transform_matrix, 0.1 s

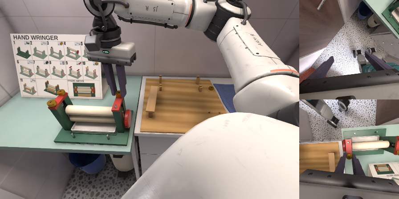R 449 -258 1044, 0 0 -100, 89 46 0, 24. L 335 286 1177, 0 0 -100, 0 -100 0, 128. Base. Head -48 42. Camera 126 -62 1335, 50 -55 -67, -74 -67 0
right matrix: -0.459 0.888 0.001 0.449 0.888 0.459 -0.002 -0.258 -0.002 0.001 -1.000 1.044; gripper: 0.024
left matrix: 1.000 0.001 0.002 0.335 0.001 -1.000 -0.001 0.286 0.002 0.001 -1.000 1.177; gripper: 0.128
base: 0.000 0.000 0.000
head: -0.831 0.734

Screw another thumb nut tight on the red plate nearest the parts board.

right matrix: 0.038 0.999 0.000 0.449 0.999 -0.038 -0.002 -0.258 -0.002 0.001 -1.000 1.043; gripper: 0.012
left matrix: 1.000 0.001 0.002 0.335 0.001 -1.000 -0.001 0.286 0.002 0.001 -1.000 1.176
